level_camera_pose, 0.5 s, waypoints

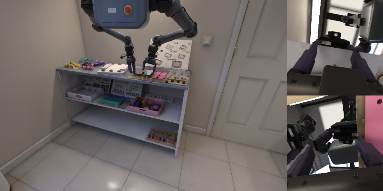R 50 362 1298, -18 98 7, 92 19 -35, 94. L -109 373 1358, 14 99 -5, -36 0 -93, 76. Base. Camera 1239, 0 44 90, 100 -1 0
R513591574482598507592519465094 L473593590514599495464500407076 B500500500

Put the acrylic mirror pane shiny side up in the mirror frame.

R512579575481598507592520465094 L473582589515599494464500407076
